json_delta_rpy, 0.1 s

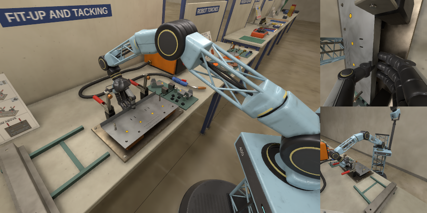R 675 -363 871, -51 36 -78, 64 -44 -62, 3, tips 0 -8 174, 30 19 177, 0 18 178, -30 18 178. Base. Camera 472 284 1433, 4 -77 -64, -99 -10 5

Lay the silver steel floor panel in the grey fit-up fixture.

{"arm": {"position": {"x": 0.1, "y": -0.1, "z": -1.6}, "grip": 0.00}}
